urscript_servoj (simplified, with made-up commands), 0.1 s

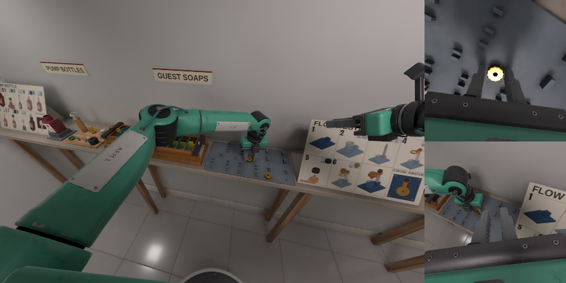R joints 100 86 -74 133 -96 57 28, 515 -325 1123, 75 35 -57, 42 -91 0, 18. L joints 92 -6 -105 62 -81 78 75, 631 -141 836, 0 0 -100, 15 -99 0, 32. Torso joints 551. Base. Camera 139 4 1351, 76 6 -65, 8 -100 0
right: servoj([1.7427, 1.5058, -1.2994, 2.3151, -1.6697, 1.0030, 0.4875])
right: rq_move(214)
left: servoj([1.6123, -0.1124, -1.8316, 1.0742, -1.4128, 1.3559, 1.3175])
left: rq_move(180)
set_torso([0.551])
set_base([0.000, 0.000, 0.0000])

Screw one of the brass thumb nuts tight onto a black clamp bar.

left: servoj([1.6129, -0.1128, -1.8307, 1.0736, -1.4117, 1.3578, 1.3171])
left: rq_move(255)
